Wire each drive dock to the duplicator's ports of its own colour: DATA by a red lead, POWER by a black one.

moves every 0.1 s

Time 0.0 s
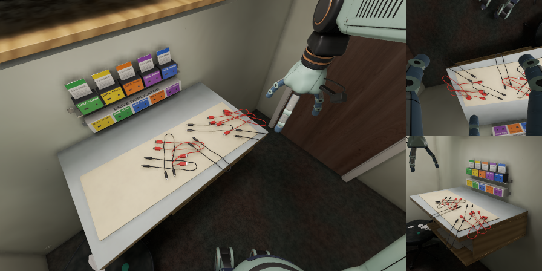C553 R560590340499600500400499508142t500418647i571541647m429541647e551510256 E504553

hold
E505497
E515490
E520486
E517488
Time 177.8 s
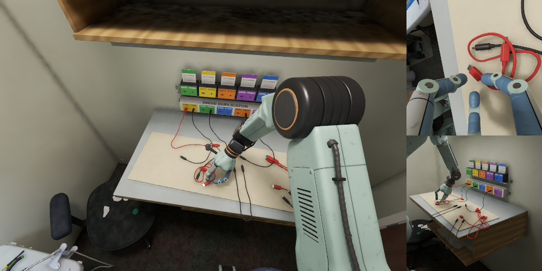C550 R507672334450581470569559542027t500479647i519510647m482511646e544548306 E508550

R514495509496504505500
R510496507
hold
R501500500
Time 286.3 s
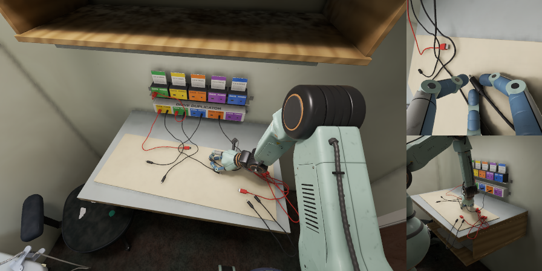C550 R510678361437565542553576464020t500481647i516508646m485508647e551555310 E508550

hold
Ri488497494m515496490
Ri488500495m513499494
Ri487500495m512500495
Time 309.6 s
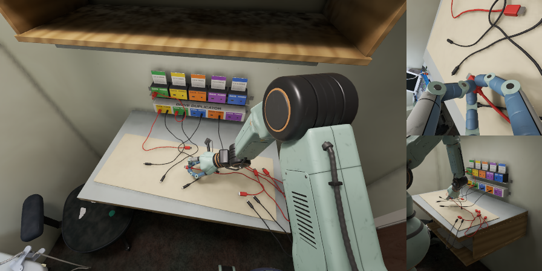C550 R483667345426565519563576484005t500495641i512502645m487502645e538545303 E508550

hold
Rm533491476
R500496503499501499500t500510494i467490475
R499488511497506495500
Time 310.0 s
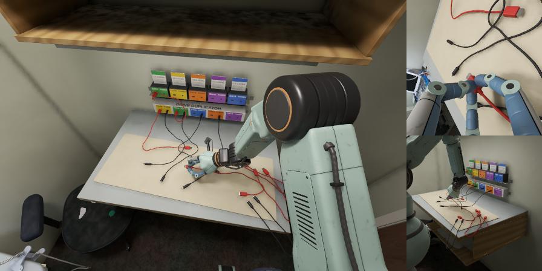C550 R483666346427566519563575482005t500495641i512502645m487503645e538545302 E508550

R498482519496511491500
R497482524497513490500
R497486526497515490500
R497491526497515492500t500509495
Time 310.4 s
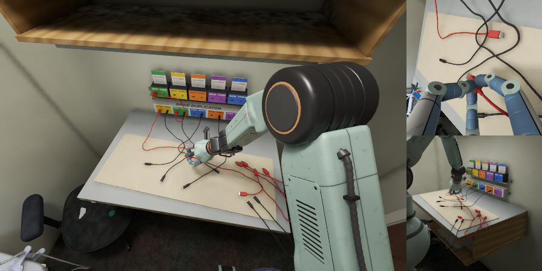C550 R483659356442576529568565465005t500495641i512502645m487503645e534538296 E508550

R497494527498516493500
R497497527499517493500
R497498526500517494500i468491476m532491477
R498499526501517495500t500508495i468491477m532492478
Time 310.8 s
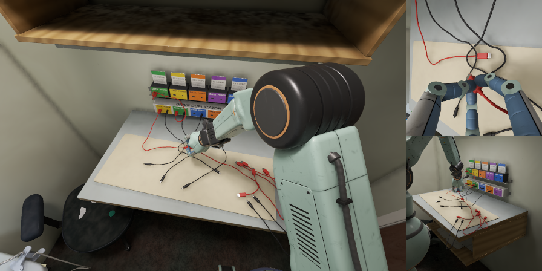C550 R482658368458582540562558447005t500495641i512503645m487503645e530538295 E508550

R498500525501517496500m531492478
R497499524502517497500t500507496i469492478
R497499525503517497500
R497500525503518498500i468492477m532492478
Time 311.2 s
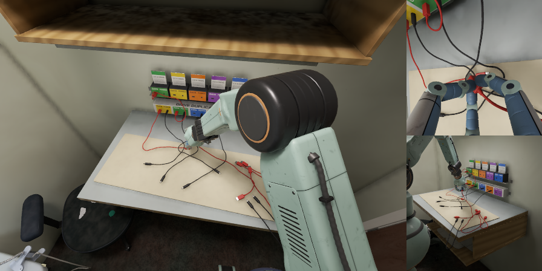C550 R482659379473582550550557434005t500495641i512503645m487503645e524541296 E508550

R497499526504519499500
R497499526505518500500t500506497i469492478m531492479
R497499525506517500500
R498499523506517501500m531493479
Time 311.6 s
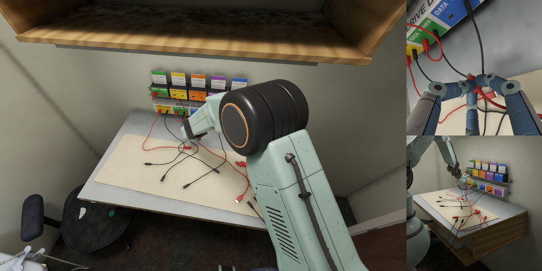C550 R481659390488578561531561427005t500495642i512503645m487503645e519546298 E508550

R497500522507517501500t500506497i469493479
R498500521508516502500t500505497m530493480
R498501521508516502500i470493479
R499502521508516503500t500504498i470493480m530494481
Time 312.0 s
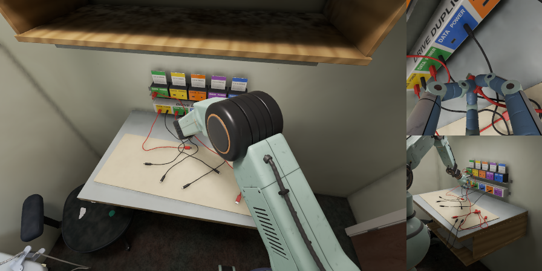C550 R481659399502571570511569429005t500494642i512503645m487503645e514554301 E508550

R500503520509515503500
R500502519510514504500i470494480
R500502520509513504500t500504498m529494481
R501504522508510503500
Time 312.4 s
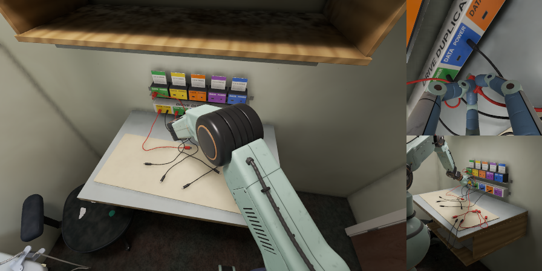C550 R482660408514562577494578438005t500494642i512503645m487503645e509563304 E508550

R502505524506507502500t500503498
R503505524
R503504520
R502502510m530493479
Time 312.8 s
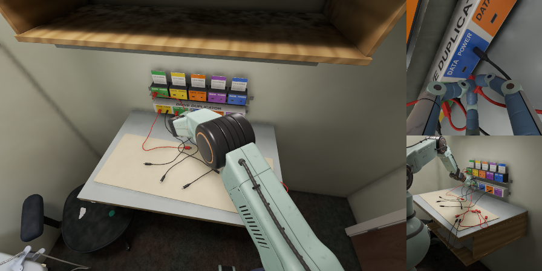C550 R483661417516559579490580441005t500494642i512503645m487503645e508572308 E508550

R501500503t500504498i468493478m532493478
Ri468493477
Ri468493478m531493479
hold
hold
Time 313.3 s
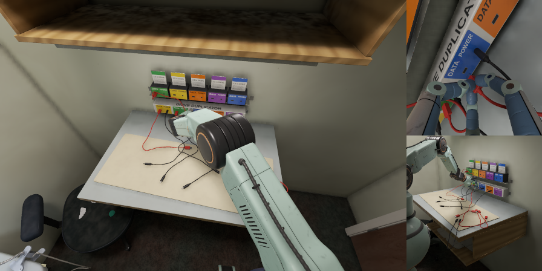C550 R483661418516559579490580441005t500494642i512503645m487503645e509573308 E508550

hold
hold
Ri468494478
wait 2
R501500502500501501500t500503499
R502501505501502502500
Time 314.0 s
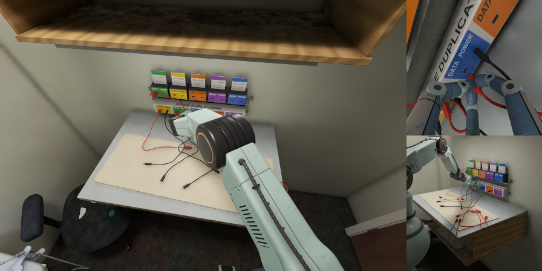C550 R483661418516559579490580442005t500494642i512503645m487503645e509573308 E508550

R501501506501501502500m531494479
R501500506
R501499505t500502499i469494479m530494480
R500500503t500512493i473489482m527489482
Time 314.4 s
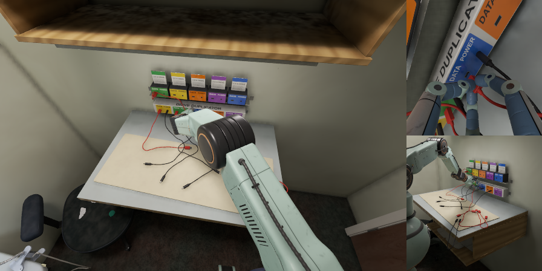C550 R484661420516559579487581442005t500494642i512503645m487503645e509575309 E508550

R500501502t500511493m526489483
R500500503
R501500503t500510494i474489482
R501501504t500509495i474490483m525490484
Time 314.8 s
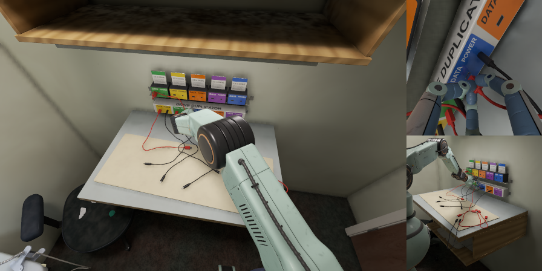C550 R484661421516559579487581442005t500495641i512503645m487503645e509575309 E508550

R501501505
R501501506
R502501507
R502501507
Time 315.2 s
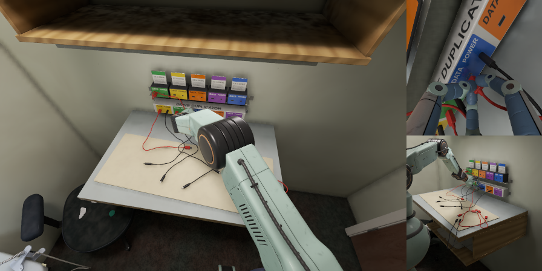C550 R484661422516559579487581442004t500496641i512503645m487503645e509576310 E508550

R502501507t500507496i475489484m525490485
hold
Ri476490485m524490485
hold
Rm523490486
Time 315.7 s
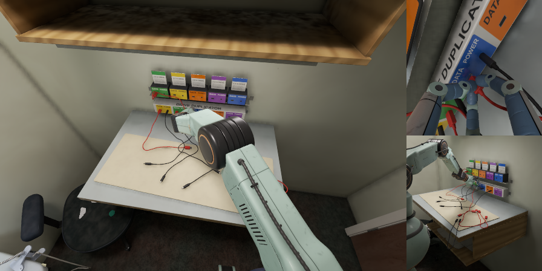C550 R484661423516559579487581442004t500496641i512504645m487504645e510577310 E508550

R503501506502500503500t500506497
R503502506504500506500i477490486
R503502506505500505500
R502502507503500501500
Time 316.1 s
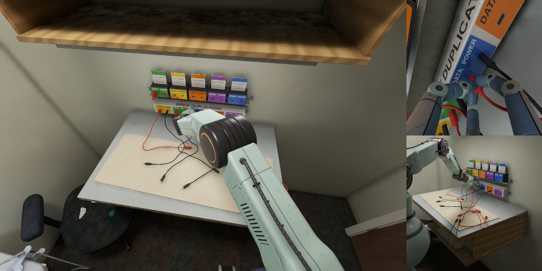C550 R484661423512556582483582446004t500496641i512504645m487504645e510575310 E508550

R502501508498501493500m522491487
R501500508494501487500
R501500508494500491500t500505497i478491486
R502500508497500498500i478491487m521491488
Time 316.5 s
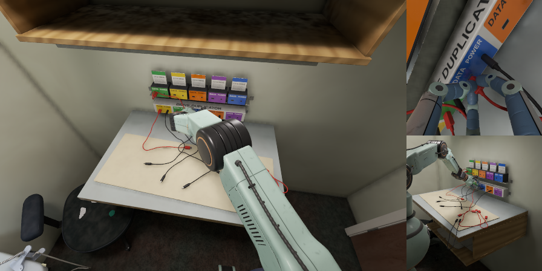C550 R484661423519560578492580440004t500497641i513504646m487504645e509578310 E508550

R504502507503500506500t500504498
R504503507508500510500
R503503508505500505500i478490487
R502501509500500499500
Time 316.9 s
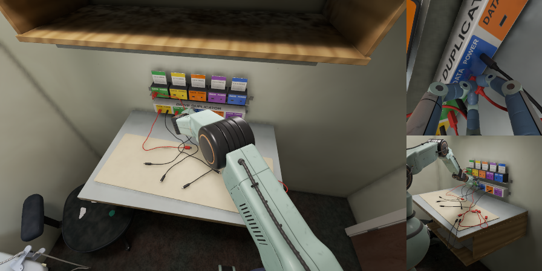C550 R484661423515557581486582445004t500497641i513504646m487505645e510577311 E508550

R502501509498500497500
R503501508
R503501508499501500500
hold
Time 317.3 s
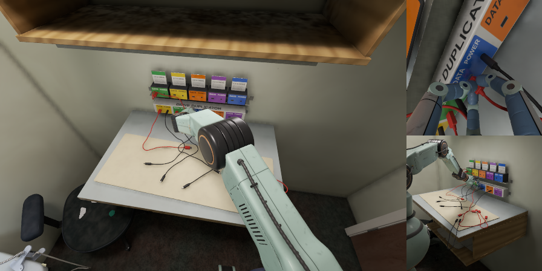C550 R484661423516559579487581442004t500497641i513504646m487505645e510577311 E508550

hold
R503502508501500500500
hold
Rt500503498i479491487
hold
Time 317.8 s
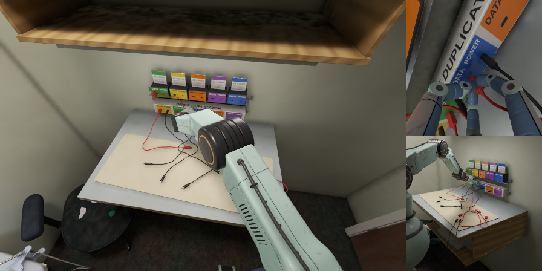C550 R484661423516559579487581443004t500497641i513504646m487505645e510577311 E508550

R504501508503500503500
R504501507504500506500t500504498i477490487m522490487
R504501507504500505500t500505497i476489486m523489486
R503502508504500501500i476489485
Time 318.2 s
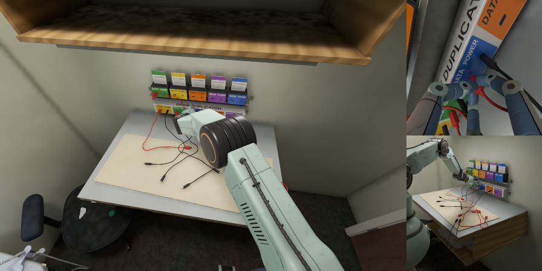C550 R484661423512556582483582446004t500497641i513504645m487505645e511576311 E508550

R502501508499501493500
R501500509494501487500
R502499509494500490500
R503501508497500498500t500505497
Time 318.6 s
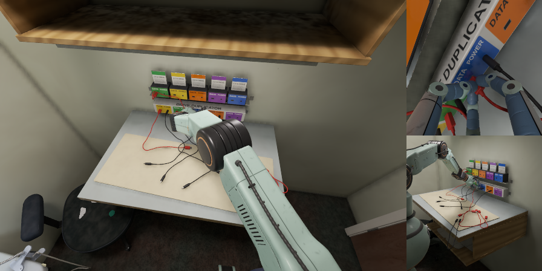C550 R484661424519559578493581441004t500497640i513504645m487504645e509579310 E508550

R504501506503501506500
R504502505508501510500
R503502505505500505500
R502501506499500498500
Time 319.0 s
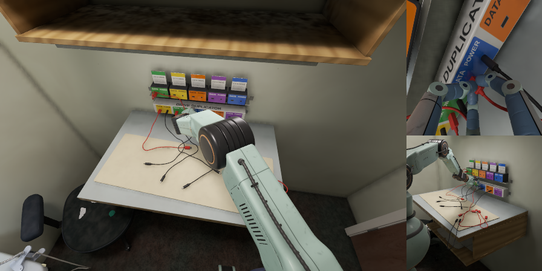C550 R484661424515556582486583446004t500497640i513504645m487504645e510577310 E508550

hold
R502500505499500499500
hold
R502501505
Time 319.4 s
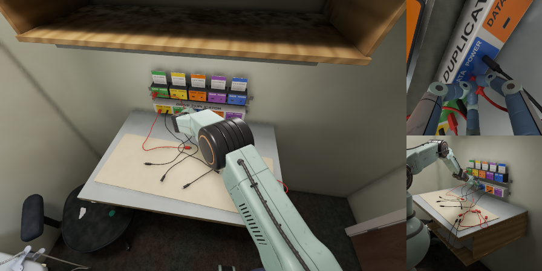C550 R484661424516558580488582444004t500497640i513504645m487504645e510578311 E508550

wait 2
R501501503
R501501501
R500500500t500506497
R500500499
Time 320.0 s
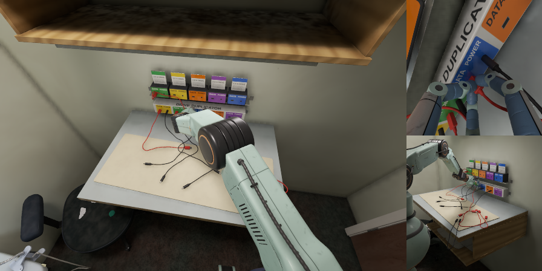C550 R484661423516558580488582444004t500496641i513503645m487503645e510577310 E508550

R500500499
Ri476491486
R501500502t500506497i477492487m522492487
R501500504t500505497i478492487m521493488
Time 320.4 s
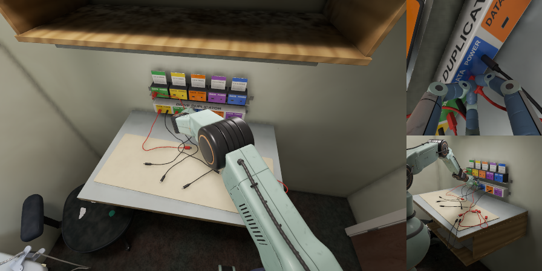C550 R484661423516558580488582444005t500496642i513503646m487503646e510577310 E508550

Ri479493488m520493489
Rt500503498i480493489m519493490
Ri481493489m519494490
Rt500503499i481493490
Rt500501500i500501498m500501498
Rt500500499i510506499m490506499
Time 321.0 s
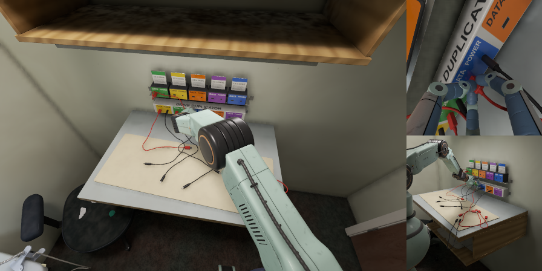C550 R484661424516557580488582444007t500496641i514504646m485505645e510577310 E508550

Rt500500499i510506498m490505498
Rt500499500i511506498m489505498
Ri509504501m495502501
Ri508503504m500500502
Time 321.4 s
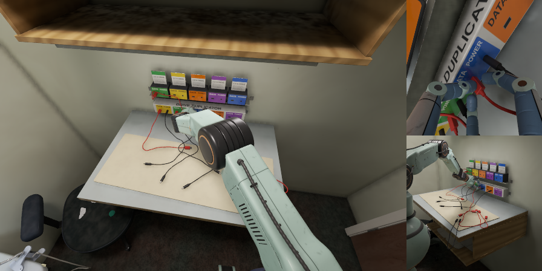C550 R484661424516557580488582444021t500496641i522509644m475510644e510578310 E508550

Rt500500501i503499504m503498502
Ri498495503
Ri495493502
Ri494492501
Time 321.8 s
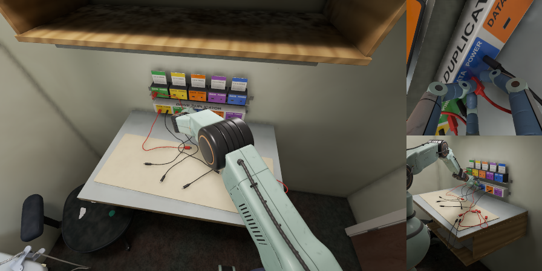C550 R484661424516557580488582444016t500496641i521505648m478508646e510578310 E508550

Ri496498499
Ri500502498
Ri502504498
Rt500481506i501507500m503503501
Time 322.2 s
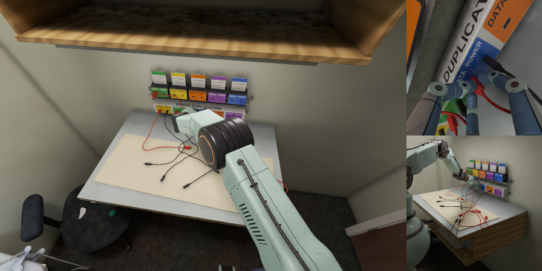C550 R484661424516557580488582444016t500495642i519506646m479508646e510578310 E508550

R500498497t500478506
R499495492
R497488486t500492502
R495485480
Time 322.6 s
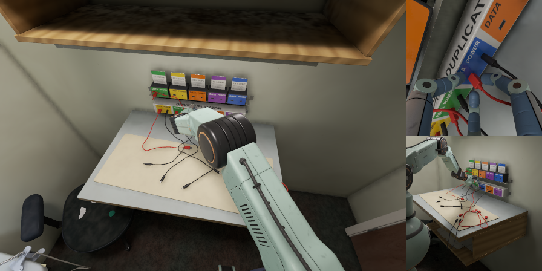C550 R484658419516557580488582444029t500475647i518510647m481511647e509573308 E508550

R494484470t500502500
R493486462t500503499
R492489456
R492493456t500502500
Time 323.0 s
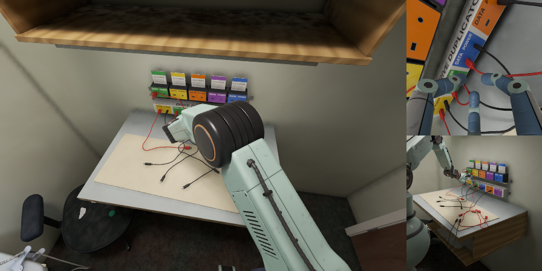C550 R480653403516557581488582444027t500478646i519510647m481511647e508559302 E508550

R495497472t500501500
R499499490
hold
hold
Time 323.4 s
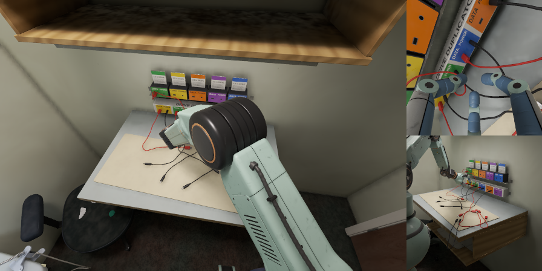C550 R480652398516557580488582444027t500479647i519510647m481511647e507555298 E508550

R511500493494496497500
R524501486488492495500
R531500482486490494500
R533501481486489495500
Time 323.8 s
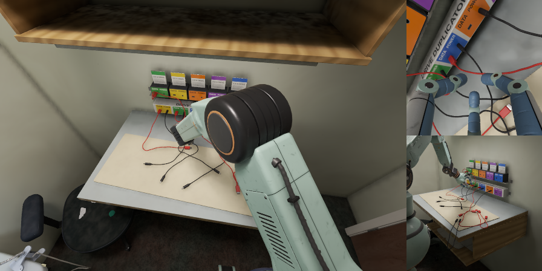C550 R489653391511569572501572431027t500479647i519510647m482511647e513548297 E508550

R533502480487488496500
R535502479487487497500
R539502477487487498500
R542502475488486499500
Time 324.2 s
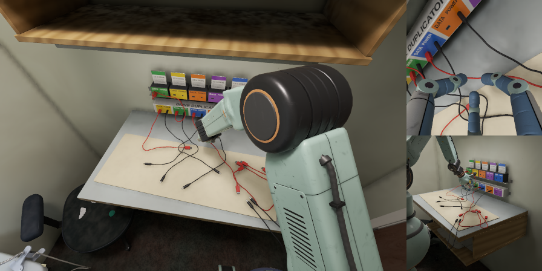C550 R503654383502579561516560421027t500479647i519510647m482511647e526538294 E508550

R544503473490486500500
R544503473491486502500
R540503475493488503500
R534503478495491503500
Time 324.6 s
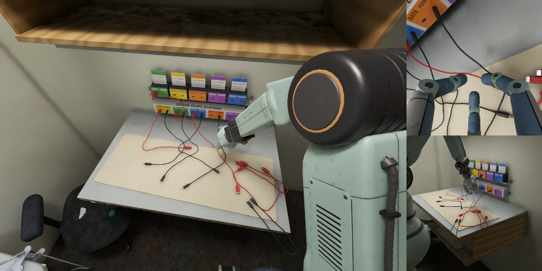C550 R522654370488586549532550419027t500479647i519510647m482511647e539531290 E508550

R530504480497492503500
R534505478498492504500
R542505473499491506500
R546504471501491507500
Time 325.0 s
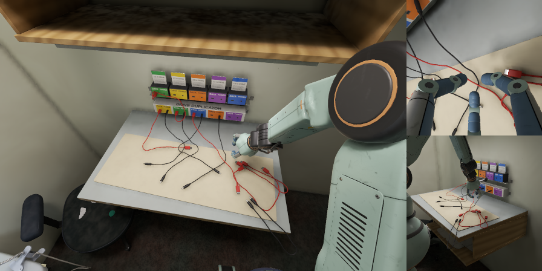C550 R538656360475586545538551423027t500479647i519510647m482511647e550528287 E508550

R547504470504492507500
R547505469506494506500
R546505470508496506500
R545507470509499506500
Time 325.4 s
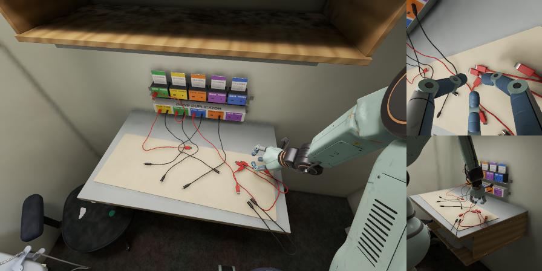C550 R558657347464578552538563432027t500479647i519510647m482511647e566528285 E508550

R544510471511501505500
R539516474511502503500
R533523478510502502500
R526526483508502502500
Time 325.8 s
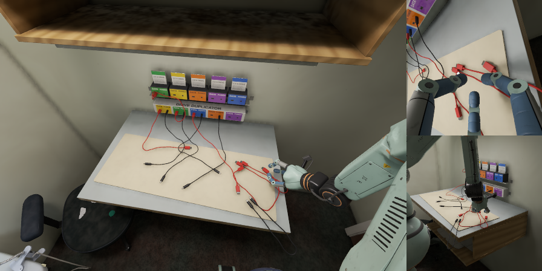C550 R574665336462567564532574442027t500479647i519510647m482511647e584536286 E508550

R520525487505501501500
R512516492503501500500
R505507497
hold
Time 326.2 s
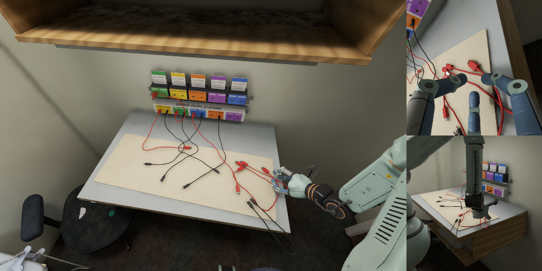C550 R578671334463564567531577444027t500479647i519510647m482511647e594544288 E508550

R499500500
hold
hold
R496501511499495500500
R492502521499491500500
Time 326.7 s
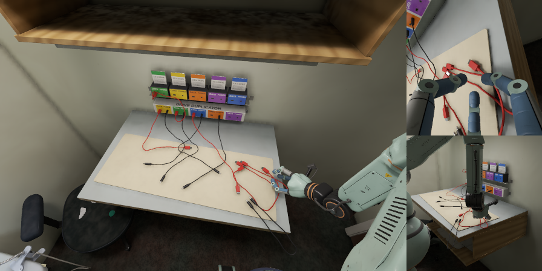C550 R577671336461564566533577445027t500479647i519510647m482511647e593544289 E508550

R491505524500491500500
R492507521500494500500
R494508516500496500500
R496509510
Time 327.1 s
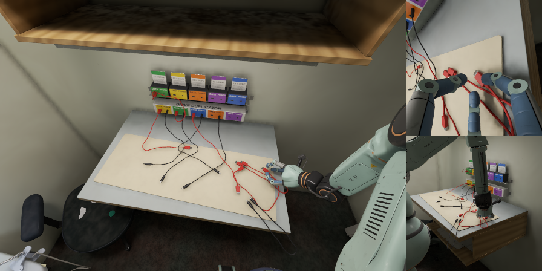C550 R574673344454565561538576448027t500479647i519510647m482511647e590548293 E508550

R498508505
R500507501
R502504501500502500500
R504502502500503500500
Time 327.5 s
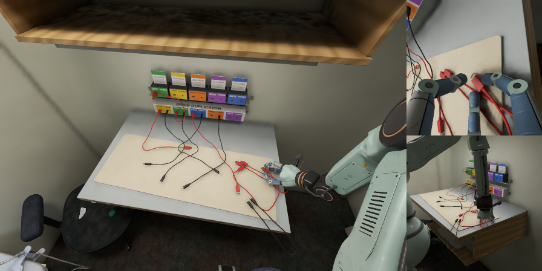C550 R573676346455564562538576448027t500479647i519510647m482511647e591551295 E508550

R504501503500506500500
R504500503500509500500
R504500502500510500500
R503500501500509500500
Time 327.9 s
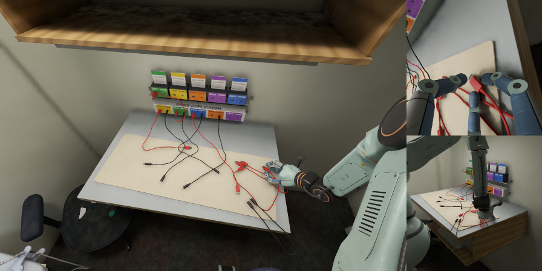C550 R575677347462564566532576444027t500479647i519510647m481511647e590550296 E508550

R501501501501506500500
R499503500
R499504499
R499504500
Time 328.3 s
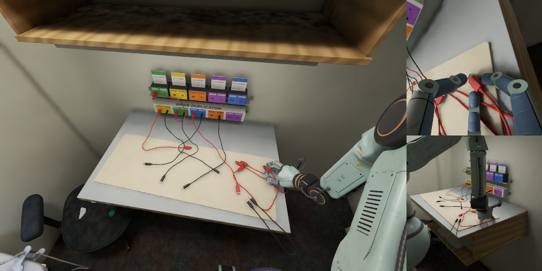C550 R576677347465564569529577443026t500479647i519510647m482510646e590551296 E508550

hold
hold
R500501500m499502501
Ri499502500
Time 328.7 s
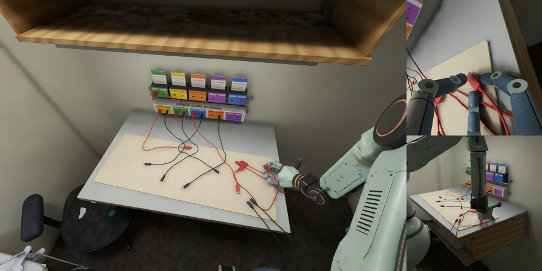C550 R576678347465564569529577443026t500479647i519509647m482509646e590552297 E508550

hold
Ri500502500m499503501
Ri500503500
hold
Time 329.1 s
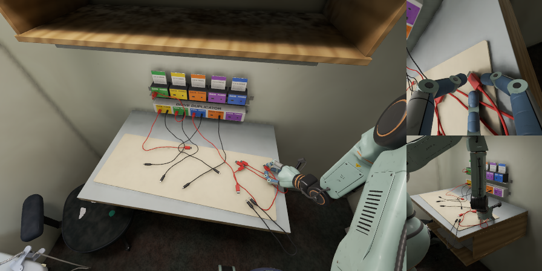C550 R576678347465564569529577443026t500479647i518510646m482509646e590552297 E508550

Rm499503501
Rm499504501
Ri500503501
hold
